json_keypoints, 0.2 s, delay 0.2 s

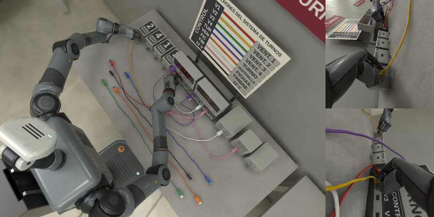R 665 121 865, 72 0 -70, 26 93 26, 0, tips 15 35 123, 25 58 124, 6 45 63, -14 43 57. L 667 503 862, 71 -3 -70, -28 90 -32, 0, tips 14 -35 122, 24 -57 124, 6 -45 63, -14 -43 56. Base. Camera 289 -247 1982, 18 24 -95, 80 -60 0
{"right": {"points": [578.5, 120.9, 948.6, 661.9, 111.6, 862.3, 667.1, 130.2, 867.6], "thumb": [15.0, 35.1, 123.3], "index": [24.5, 58.1, 124.1], "middle": [5.6, 45.2, 63.2], "ring": [-13.6, 43.0, 56.5]}, "left": {"points": [581.5, 507.2, 946.4, 663.9, 512.4, 858.8, 669.5, 494.2, 865.3], "thumb": [13.8, -34.8, 122.3], "index": [24.5, -57.5, 123.5], "middle": [5.6, -45.3, 63.5], "ring": [-13.6, -43.5, 55.8]}, "base": [0.0, 0.0, 0.000]}

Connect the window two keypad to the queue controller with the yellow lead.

{"right": {"points": [590.2, 118.9, 944.4, 673.7, 108.5, 858.2, 679.0, 127.5, 863.5], "thumb": [20.6, 59.6, 114.1], "index": [22.6, 36.8, 114.3], "middle": [5.6, 45.2, 63.1], "ring": [-13.5, 43.1, 56.5]}, "left": {"points": [593.8, 506.2, 943.7, 676.3, 511.1, 856.2, 681.9, 493.1, 862.7], "thumb": [19.4, -57.7, 113.6], "index": [23.5, -39.0, 115.6], "middle": [5.6, -45.1, 64.0], "ring": [-13.5, -43.5, 55.7]}, "base": [-0.1, 0.0, 0.000]}
